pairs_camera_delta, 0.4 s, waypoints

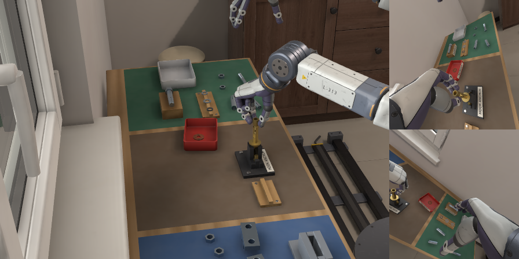R 166 -285 1524, 3 85 53, -99 10 -10, 96, tips 15 -12 123, 21 106 124, 4 106 125, -13 107 122, -28 104 102. L 150 -24 1403, 3 85 52, 67 37 -65, 14, tips 16 -32 124, 24 -62 125, 6 -60 125, -10 -42 56, -22 -42 51. Camera 867, -3 -85 -53

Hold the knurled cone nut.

R: position x=+0 y=+0 z=+0 | L: position x=+0 y=-1 z=+1 rotation rx=-1.1 ry=-37.2 rz=-23.0 grip=+1 thumb thumb_x=-1 thumb_y=+1 thumb_z=+0 index index_x=+0 index_y=+0 index_z=+0 middle middle_x=+0 middle_y=-2 middle_z=+0 ring ring_x=+0 ring_y=+1 ring_z=+4 little little_x=+1 little_y=+2 little_z=+5
